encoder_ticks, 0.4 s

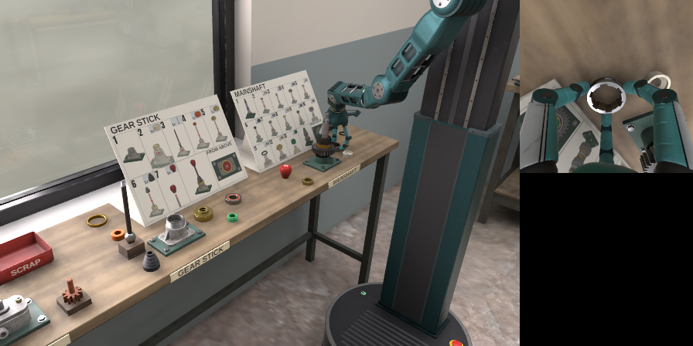R joints 111 27 52 -31 -49 -129, -133 -444 21, 0 0 -100, 84 54 0, 57, tips 0 -37 152, 32 19 152, -32 18 152. Torso joints 792. Base. Camera 1270 448 739, -66 -60 -46, -68 73 2
3307,2352,2641,1699,1486,579,57,0,-37,152,32,19,152,-32,18,152,792,0,0,2048

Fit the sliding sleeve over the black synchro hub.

3308,2353,2641,1700,1486,577,38,0,-20,147,10,6,144,-9,6,143,792,0,0,2048
